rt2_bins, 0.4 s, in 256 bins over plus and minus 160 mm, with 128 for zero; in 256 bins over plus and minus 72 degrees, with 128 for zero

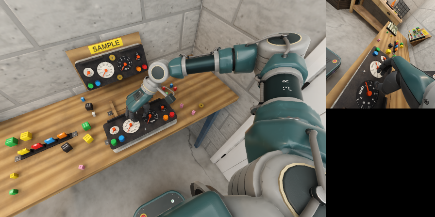R 448 -82 84, 3 2 -100, -5 100 2, 25, tips 15 26 124, 24 67 125, 7 66 125, -10 41 60, -22 40 54. Base. Camera 118 -35 599, 52 -24 -82, -43 -90 0

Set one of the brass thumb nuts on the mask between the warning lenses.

0 128 128 130 128 128 128 189 128 128 128 128 128 128 128 128 128 128 128 130 128 128 130 128 128 128
